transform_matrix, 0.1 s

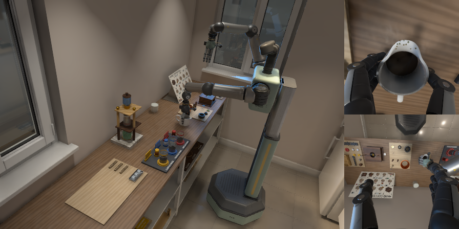R 525 -196 562, 0 0 -100, 0 100 0, 126, tips 0 -75 145, 23 74 147, 0 74 147, -23 74 147. L 607 39 52, -5 1 -100, -1 100 1, 80, tips 0 51 145, 23 -42 146, 0 -47 147, -23 -40 147. Base. Camera 192 1832 1198, 24 -82 -52, -94 -33 9
right matrix: -1.000 0.000 -0.002 0.525 0.000 1.000 0.000 -0.196 0.002 0.000 -1.000 0.562; gripper: 0.126; thumb: 0.000 -0.075 0.145; index: 0.023 0.074 0.147; middle: 0.000 0.074 0.147; ring: -0.023 0.074 0.147
left matrix: -0.999 -0.008 -0.049 0.607 -0.008 1.000 0.014 0.039 0.049 0.014 -0.999 0.052; gripper: 0.080; thumb: 0.000 0.051 0.145; index: 0.023 -0.042 0.146; middle: 0.000 -0.047 0.147; ring: -0.023 -0.040 0.147
base: 0.000 0.000 0.000

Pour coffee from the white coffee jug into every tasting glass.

right matrix: -1.000 0.000 -0.003 0.525 0.000 1.000 -0.001 -0.195 0.003 -0.001 -1.000 0.562
left matrix: -0.999 -0.008 -0.048 0.607 -0.009 1.000 0.013 0.038 0.048 0.013 -0.999 0.050; gripper: 0.065; thumb: 0.000 0.021 0.142; index: 0.023 -0.025 0.144; middle: 0.000 -0.029 0.146; ring: -0.023 -0.023 0.144
